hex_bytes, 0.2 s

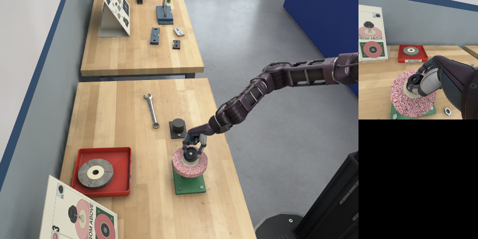R 81 799 642, -24 83 -51, -92 -2 40, 17, tips 16 19 104, 14 59 105, 5 38 52, -8 36 47, -18 35 43. Base. Camera 940, 4 71 71, 100 -5 0

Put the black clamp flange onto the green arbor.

7E37F78218077F4802F6E7F275182A7EE8B3833800800800800800800800800800800800800
